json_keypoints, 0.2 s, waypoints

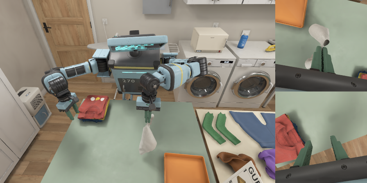R 490 -323 209, 3 14 -99, 98 -18 1, 44. L 559 100 270, 18 0 -98, -4 -100 0, 2. Base. Camera 1082 93 869, -78 -6 -62, -7 100 -1
{"right": {"points": [486.6, -339.1, 328.3, 458.7, -316.8, 209.3, 521.9, -328.5, 209.6]}, "left": {"points": [537.6, 100.8, 388.5, 558.6, 89.3, 270.4, 559.6, 111.2, 270.4]}, "base": [0.0, 0.0, 0.000]}

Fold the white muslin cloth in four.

{"right": {"points": [486.5, -339.3, 327.9, 458.6, -317.0, 208.9, 521.8, -328.7, 209.3]}, "left": {"points": [528.2, 69.6, 386.5, 549.1, 58.4, 268.4, 550.0, 79.6, 268.4]}, "base": [0.0, -0.1, 0.000]}
